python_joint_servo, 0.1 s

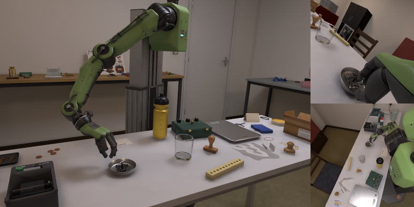R joints -37 51 34 62 51, 139 -593 793, 34 7 -94, 94 4 34, 20, tips 15 29 124, 23 64 125, 6 65 125, -10 40 66. Torso joints 796. Base. Camera 720 -1189 1196, -52 82 -24, 84 54 4
arm.servo_j([-0.645, 0.882, 0.600, 1.076, 0.891])
arm.gripper.move(0.020)
arm.move_thumb(0.015, 0.029, 0.124)
arm.move_index(0.023, 0.064, 0.125)
arm.move_middle(0.006, 0.065, 0.125)
arm.move_ring(-0.010, 0.040, 0.066)
torso.move(0.796)
base.move(0.000, 0.000, 0.000)

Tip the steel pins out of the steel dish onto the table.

arm.servo_j([-0.630, 0.846, 0.638, 0.991, 0.853])
